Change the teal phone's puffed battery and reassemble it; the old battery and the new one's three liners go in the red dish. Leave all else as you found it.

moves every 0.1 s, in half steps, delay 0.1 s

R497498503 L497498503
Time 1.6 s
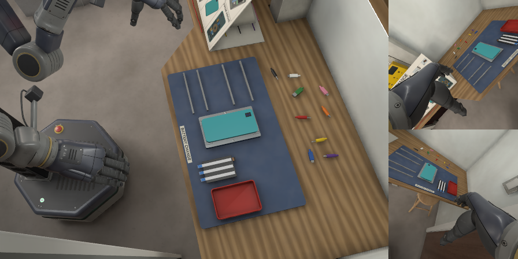C568 R442669301500600500600500493096t515488623i521606624m504606625r487607622l472604602e375660250 L470665396500600500400500507096t515512623i521394624m504394625r487393622l472396602e397664369

B503502503
B512506511
L501502504 B523511521
B533516530
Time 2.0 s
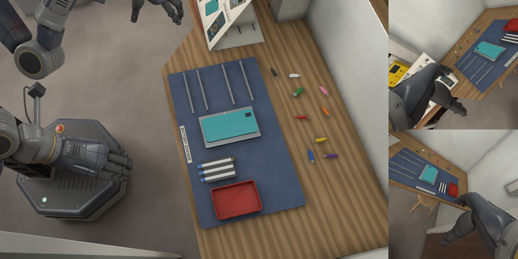C568 R445669305500600501600500495096t515488623i521606624m504606625r487607622l472604602e379660252 L471664400501600501400500505096t515512623i521394624m504394625r487393622l472396602e399664371

B541521537
B546524541
B548525544
B547525544
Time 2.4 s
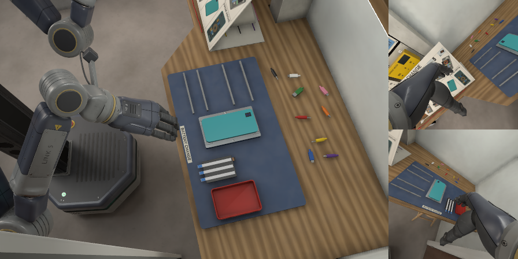C568 R472669328500600500600500507096t515488623i521606624m504606625r487607622l472604602e409660266 L487666426500600500400500493096t515512623i521394624m504394625r487393622l472396602e415664387

B543523540
B537519534
B529514526
R495498497 B519509517
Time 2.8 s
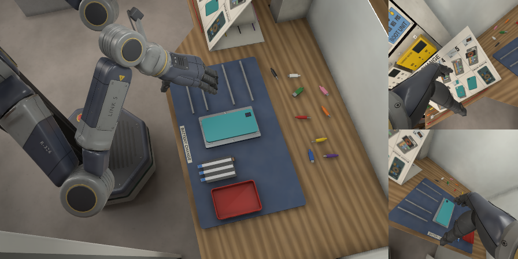C568 R493669354500600500598500519096t515488623i521606624m504606625r487607622l472604602e439660286 L497666453500600500402500481096t515512623i521394624m504394625r487393622l472396602e431664406

hold
hold
hold
hold
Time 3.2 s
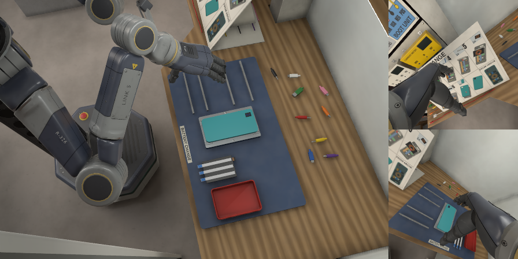C568 R496669358500600500598500521096t515488623i521606624m504606625r487607622l472604602e446660291 L497665457500600500402500479096t515512623i521394624m504394625r487393622l472396602e434665411

hold
hold
hold
hold
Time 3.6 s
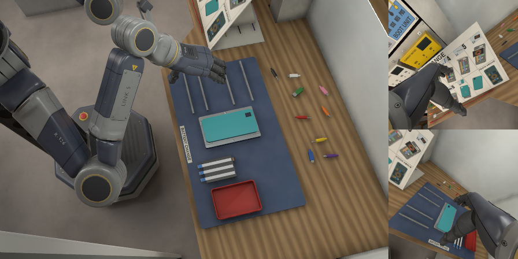C568 R496669358500600500598500521096t515488623i521606624m504606625r487607622l472604602e446660291 L498666457500600500402500479096t515512623i521394624m504394625r487393622l472396602e434664411

hold
hold
hold
L500498503
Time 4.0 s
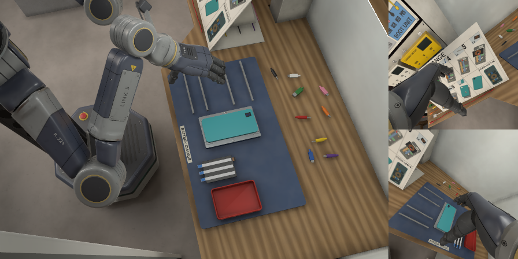C568 R496669358500600500598500520096t515488623i521606624m504606625r487607622l472604602e446660291 L497665456500600500402500479096t515512623i521394624m504394625r487393622l472396602e434664411

L501492501500498497500
L501482499499498493500e502502509
L504472496498498491500e505502514
L507466496498496489500e506502516
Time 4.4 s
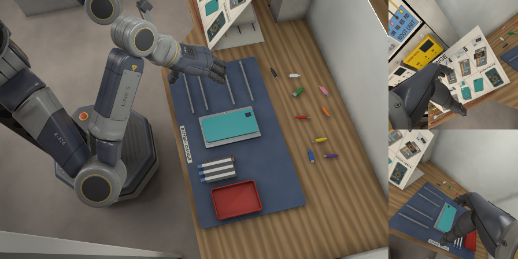C568 R496669358500600500598500521096t515488623i521606624m504606625r487607622l472604602e446660291 L499663456503600500402503478096t515512623i521394624m504394625r487393622l472396602e435665412

L510460491498496486500e506502516
L511454488498496486500e507502520
L511446485498496483500e509502525
L510442481497496481500e508504527
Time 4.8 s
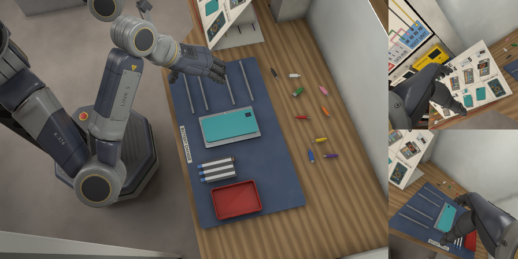C568 R496669358500600500598500520096t515488623i521606624m504606625r487607622l472604602e446660291 L502653454513599499404513475096t515512623i521394624m504394625r487393622l472396602e436665415

L507442472495498480500e510504529
L505440466494500478500e510504532
L502440460493502480500e509502537
L500444452494504481500e508502542
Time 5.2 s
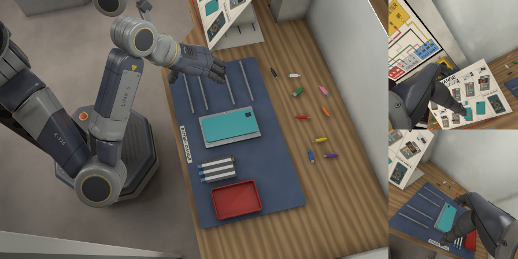C568 R496669358500600500598500521096t515488623i521606624m504606625r487607622l472604602e446661291 L504640447529596496407527473096t515512623i521394624m504394625r487393622l472396602e438666422

L496452445494504484500e508504542
L491460439494506487500e506502543
L487468434494508487500e505502544
L480482429495510491500e502504547
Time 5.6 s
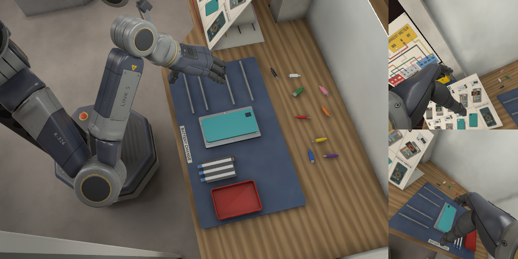C568 R496669358500600500598500520096t515488623i521606624m504606625r487607622l472604602e446660291 L504629433539591491410536476096t515512623i521394624m504394625r487393622l472396602e440666431

L474498426495512497500e503502548
L472510426493512501500e501500550
L466526429494512505500e499500549
L460540431497512508500e496500549
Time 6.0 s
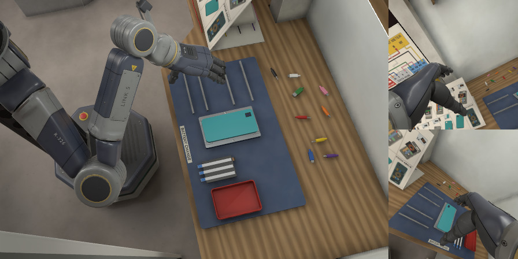C568 R496669358500600500598500520096t515488623i521606624m504606625r487607622l472604602e446660291 L499630416540590484409537482096t515512623i521394624m504394625r487393622l472396602e440667441

L456554435498510513500e496498549
L454562439499508517500e497494545
L452564441499508517500e499490538
L452562441501506516500e505484530
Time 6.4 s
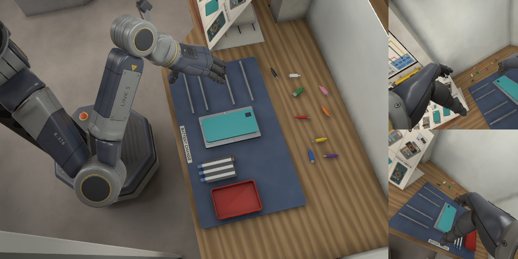C568 R496669358500600500598500520096t515488623i521606624m504606625r487607622l472604602e446660291 L489643402529594481405527488096t515512623i521394624m504394625r487393622l472396602e439666452

L451562445502504514500e507480523
L452564452504502513500e509478519
L453566462505500512500e509478519
L453570475506498513500e507480517
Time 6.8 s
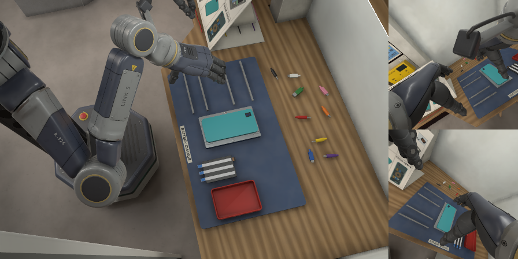C568 R496669358500600500598500520096t515488623i521606624m504606625r487607622l472604602e446660291 L479658390519597483402518491096t515512623i521394624m504394625r487393622l472396602e441662457

L453568486506498513500e507480517
L455568495506496513500e506480516
L459564502508494512500e506480513
L461560508509494510500e505482512
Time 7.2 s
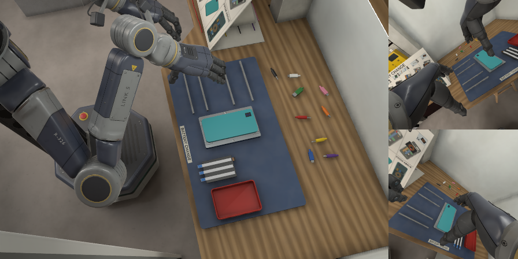C568 R496669358500600500598500521096t515488623i521606624m504606625r487607622l472604602e446660291 L469674387510599489401509488096t515512623i521394624m504394625r487393622l472396602e443658461

L464554514509494510500e505484512
L469548517508492509500e504486510
L473542518507492507500e502488509
L475536517507494507500e504488507
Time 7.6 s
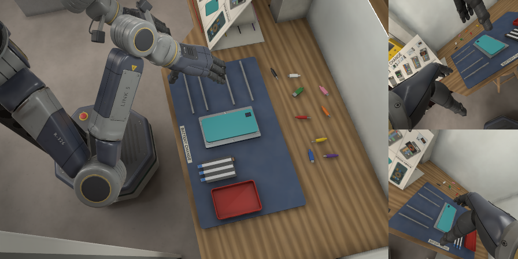C568 R496669358500600500598500520096t515488623i521606624m504606625r487607622l472604602e446660291 L461686390504600496402503483096t515512623i521394624m504394625r487393622l472396602e444654463

L479528516505496506500e502490506
L485520513505496503500e502492506
L490514509e501494504
L491508505501498501500e500498503
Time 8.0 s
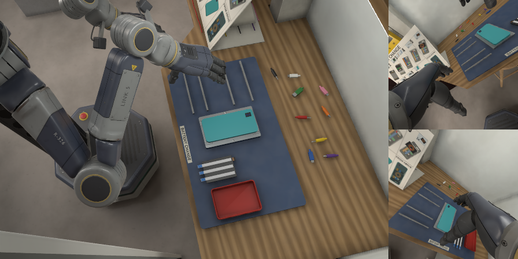C568 R496669358500600500598500520096t515488623i521606624m504606625r487607622l472604602e446660291 L458692394501600500402501480096t515512623i521394624m504394625r487393622l472396602e444652464

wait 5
L497498503
hold
L496498501
hold
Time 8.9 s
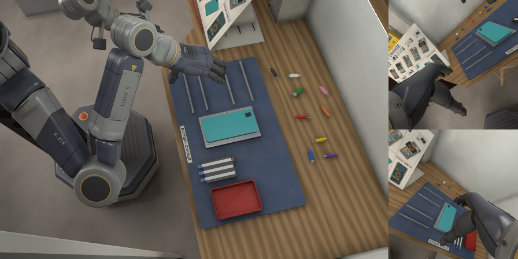C568 R496669358500600500598500520096t515488623i521606624m504606625r487607622l472604602e446660291 L457692394500600500402500479096t515512623i521394624m504394625r487393622l472396602e444652464

hold
R493508483
R488518462
R482528444
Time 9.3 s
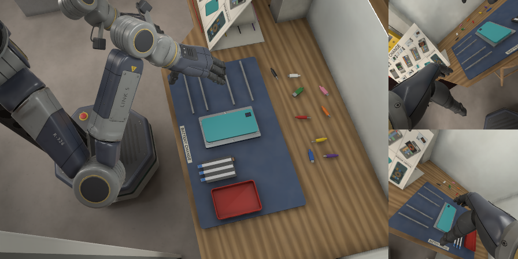C568 R496670356500600500598500521096t515488623i521606624m504606625r487607622l472604602e444661290 L457692394500600500402500479096t515512623i521394624m504394625r487393622l472396602e444652464

R480536429
R478542421e399538474
R476542416e393534483
R475542415e394534495
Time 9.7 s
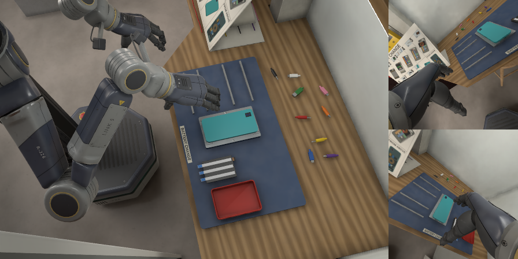C568 R492678341500600500598500520096t515488623i521606624m504606625r487607622l472604602e425669284 L457692394500600500402500479096t515512623i521394624m504394625r487393622l472396602e444652464

R475542418e399530507
R477540424e411522512
R481536431e427516514
R483528445e450510513
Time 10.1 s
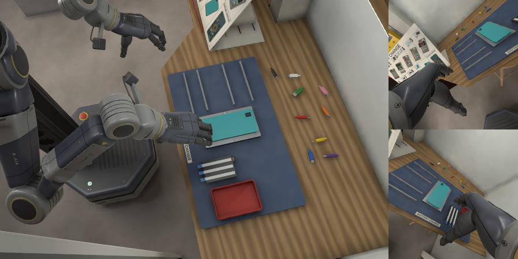C568 R487687323500600500598500521096t515488623i521606624m504606625r487607622l472604602e403676285 L457692394500600500402500479096t515512623i521394624m504394625r487393622l472396602e444652464

R486518464
R493508483
R496502496
hold
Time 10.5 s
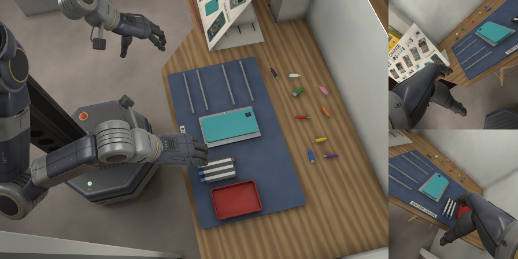C568 R485692314500600500598500521096t515488623i521606624m504606625r487607622l472604602e394678288 L457692394500600500402500479096t515512623i521394624m504394625r487393622l472396602e444652464

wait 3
R497496503
hold
hold
R497498503
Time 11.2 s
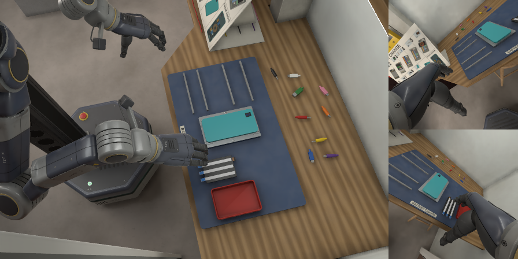C568 R485692314500600500598500520096t515488623i521606624m504606625r487607622l472604602e394678288 L457692394500600500402500479096t515512623i521394624m504394625r487393622l472396602e444652464

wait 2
B503500498
B512501493
L500500503 B525502486
B537502479
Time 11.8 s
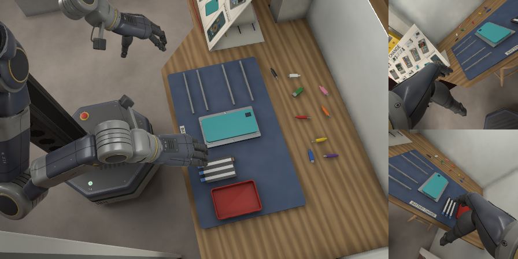C568 R485692313500600500598500520096t515488623i521606624m504606625r487607622l472604602e396678288 L458692393500600500402500480096t515512623i521394624m504394625r487393622l472396602e447652464

B545502473
B550503471
B550503471
B546502473
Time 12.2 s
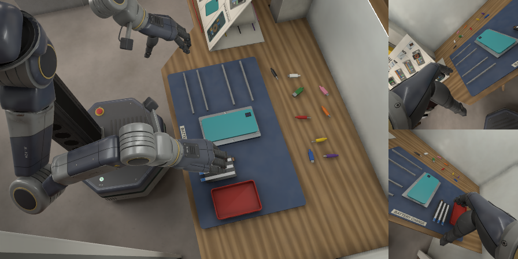C568 R499692310500600500599500512096t515488623i521606624m504606625r487607622l472604602e406678291 L478692392500600500401500487096t515512623i521394624m504394625r487393622l472396602e471652463

B538502477
B528502483
B516501490
hold
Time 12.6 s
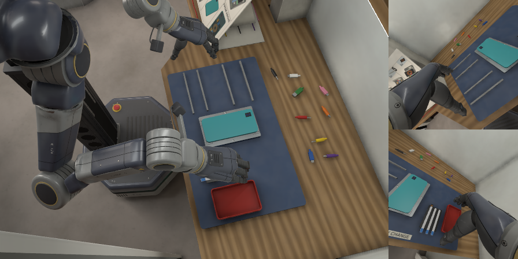C568 R510692305499600500600501505096t515488623i521606624m504606625r487607622l472604602e416678293 L495692388500600500400500495096t515512623i521394624m504394625r487393622l472396602e493652460

hold
hold
hold
hold
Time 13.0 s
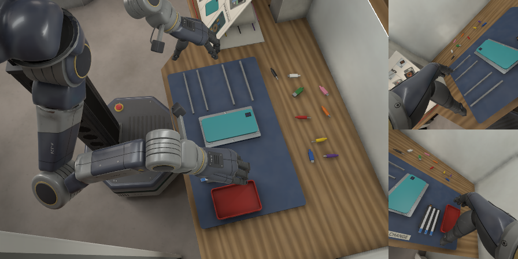C568 R509692304500600500600500504096t515488623i521606624m504606625r487607622l472604602e417678293 L495692388500600500400500495096t515512623i521394624m504394625r487393622l472396602e495652459

hold
hold
hold
hold
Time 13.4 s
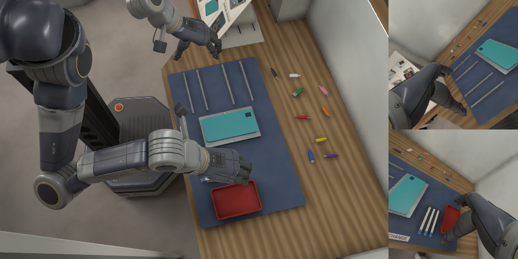C568 R511692305500600500600500504096t515488623i521606624m504606625r487607622l472604602e417678293 L496692388500600500400500495096t515512623i521394624m504394625r487393622l472396602e495652460

hold
hold
Li498500500m500512501r500507501l500501501
Li496500500m500543488r500533498l502518507
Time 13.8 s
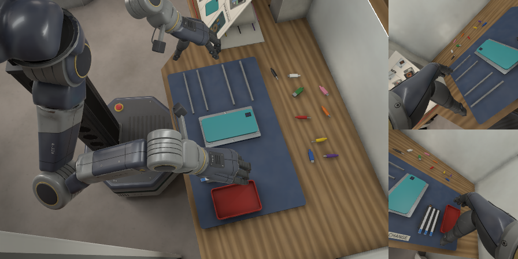C568 R510692305500600500600500504096t515488623i521606624m504606625r487607622l472604602e417678293 L496692388500600500400500495096t515512623i521394624m504394625r487393622l472396602e495652460

Li495500500m501558464r502561474l505549500
Lm502543455r502554453l507562474
Li498500500m502519466r504529452l505542454
Lr502507474l503514461
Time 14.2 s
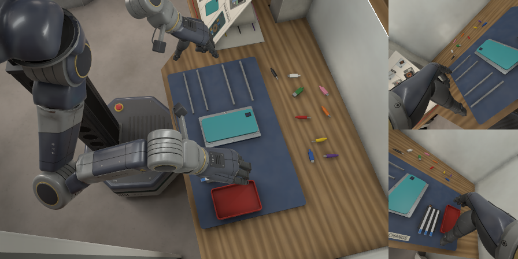C568 R510692305500600500600500504096t515488623i521606624m504606625r487607622l472604602e417678293 L496692388500600500400500495073t515512623i516395624m505452592r489454596l475447601e495652460

Lm500502493r500501492l501500483
Lm500500496r500500495l501500494
Rt504502501i500502499 Lm500500497l500500496
Rt531521502i501510496m500507499r500502499 Ll500500498
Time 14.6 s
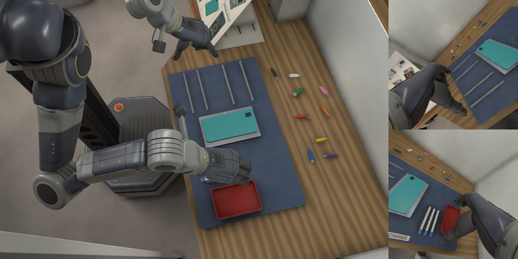C568 R510692305500600500600500504096t515488623i521606624m504606625r487607622l472604602e417678293 L496692388500600500400500495072t515512623i515394624m506457576r490460570l479461562e495652460

Rt555551491i503526485m500518496r499512496l498504498 Ll500500499
Rt554578471i505533477m500531489r497520491l494509493
Rt519588454i505527478m500536480r496532480l490515487
Rt489567461i503517483m501524485l491515485
